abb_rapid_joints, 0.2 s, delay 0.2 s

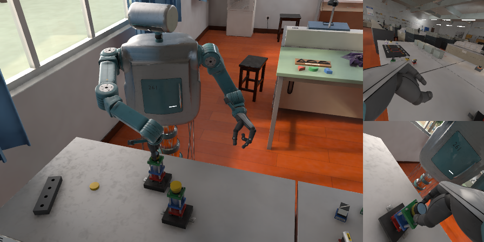R joints 87 -1 -95 49 116 -104 -127, 442 -27 974, 0 0 -100, -100 3 1, 17, tips 15 23 124, 16 67 125, 6 43 71. L joints -8 28 12 137 14 -66 86, 454 332 1019, 64 -45 -62, -58 -82 0, 11, tips 15 -28 124, 15 -66 125, 6 -44 74. Torso joints 359. Base. Camera 1403 99 1770, -84 -1 -55, 2 100 -4
T_ROB_R: MoveAbsJ [86.9,-0.6,-94.8,49.0,116.5,-104.1,-126.6], vmax, fine, tool0;
T_ROB_R: g_MoveTo 17.0;
T_ROB_R: Set_thumb [15.2,23.3,124.2];
T_ROB_R: Set_index [15.6,67.3,125.4];
T_ROB_R: Set_middle [6.2,43.3,71.2];
T_ROB_L: MoveAbsJ [-8.1,27.6,12.4,137.2,14.0,-66.4,85.8], vmax, fine, tool0;
T_ROB_L: g_MoveTo 11.5;
T_ROB_L: Set_thumb [15.4,-28.4,123.8];
T_ROB_L: Set_index [14.8,-66.2,125.0];
T_ROB_L: Set_middle [6.2,-43.6,73.9];
Set_torso [358.8];
Set_base [0.0,0.0,0.0];

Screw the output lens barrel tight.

T_ROB_R: MoveAbsJ [87.8,2.5,-96.1,53.0,119.8,-99.2,-119.6], vmax, fine, tool0;
T_ROB_R: g_MoveTo 2.0;
T_ROB_R: Set_thumb [16.5,41.2,119.3];
T_ROB_R: Set_index [18.0,49.3,119.9];
T_ROB_R: Set_middle [6.2,43.3,67.2];
T_ROB_L: MoveAbsJ [-8.0,27.6,12.4,137.4,14.0,-66.7,85.8], vmax, fine, tool0;
T_ROB_L: g_MoveTo 11.9;
T_ROB_L: Set_thumb [15.2,-28.3,123.8];
T_ROB_L: Set_index [14.6,-65.8,124.9];
T_ROB_L: Set_middle [6.6,-43.7,73.6];
Set_base [0.1,0.1,0.0];
